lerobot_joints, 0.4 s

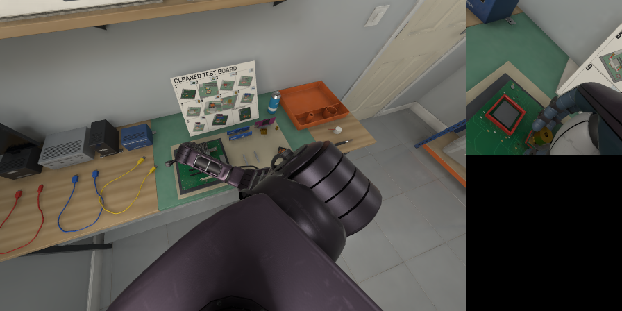R joints 14 9 -25 85 -15 -70 52, 509 -124 60, 1 0 -100, 91 -41 0, 24, tips 14 24 105, 20 55 105, 7 65 107, -8 34 55, -18 33 50. Torso joints 825. Base. Head -42 62. Camera 101 -43 728, 35 -32 -88, -67 -74 0
{"j1.pos": 14.0, "j2.pos": 8.6, "j3.pos": -24.7, "j4.pos": 85.3, "j5.pos": -14.9, "j6.pos": -69.7, "j7.pos": 52.0, "grip.pos": 29, "thumb_x.pos": 13.7, "thumb_y.pos": 23.9, "thumb_z.pos": 104.6, "index_x.pos": 20.1, "index_y.pos": 55.2, "index_z.pos": 105.5, "middle_x.pos": 6.7, "middle_y.pos": 65.0, "middle_z.pos": 107.4, "ring_x.pos": -8.4, "ring_y.pos": 33.5, "ring_z.pos": 55.0, "little_x.pos": -17.6, "little_y.pos": 32.6, "little_z.pos": 50.2, "t1.pos": 825.4, "forward.pos": 0.0, "left.pos": 0.0, "turn_left.pos": 0.0, "pan.pos": -41.9, "tilt.pos": 61.7}

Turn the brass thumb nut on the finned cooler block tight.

{"j1.pos": 16.7, "j2.pos": 10.0, "j3.pos": -23.0, "j4.pos": 81.1, "j5.pos": -12.0, "j6.pos": -67.5, "j7.pos": 50.0, "grip.pos": 21, "thumb_x.pos": 12.9, "thumb_y.pos": 22.9, "thumb_z.pos": 104.6, "index_x.pos": 19.6, "index_y.pos": 54.9, "index_z.pos": 105.3, "middle_x.pos": 4.9, "middle_y.pos": 51.3, "middle_z.pos": 104.1, "ring_x.pos": -8.4, "ring_y.pos": 33.5, "ring_z.pos": 55.0, "little_x.pos": -17.3, "little_y.pos": 32.6, "little_z.pos": 50.3, "t1.pos": 825.3, "forward.pos": 0.0, "left.pos": 0.0, "turn_left.pos": -0.1, "pan.pos": -41.9, "tilt.pos": 61.7}
